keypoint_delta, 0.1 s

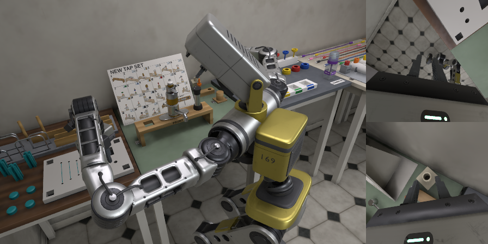R 47 639 1438, -56 79 25, 41 0 91, 40. L -302 555 610, 0 100 0, 52 0 86, 28. Base. Camera 1535, -5 56 83, 100 8 0

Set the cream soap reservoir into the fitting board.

R500501499499500502499500502 L500500500
